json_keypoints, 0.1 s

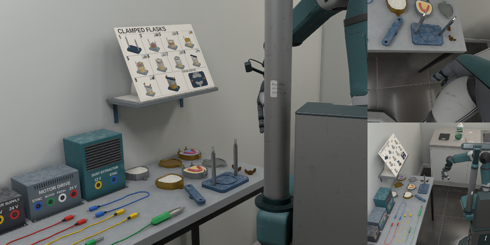R 309 315 304, -41 -17 -89, 77 46 -44, 72, tips 15 -12 123, 16 106 124, 6 44 74. Base. Camera -865 -63 615, 85 47 -23, 48 -88 -4
{"arm": {"points": [359.0, 335.3, 411.1, 273.9, 294.0, 324.1, 344.6, 336.7, 283.4], "thumb": [15.1, -12.3, 123.0], "index": [15.6, 105.5, 123.8], "middle": [6.1, 44.0, 74.0]}, "base": [0.0, 0.0, 0.000]}

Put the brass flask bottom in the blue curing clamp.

{"arm": {"points": [358.9, 335.3, 411.2, 274.2, 294.0, 324.0, 344.6, 336.4, 283.6], "thumb": [15.0, -12.0, 123.1], "index": [15.8, 105.6, 124.2], "middle": [6.1, 44.0, 73.8]}, "base": [0.0, 0.0, -0.094]}
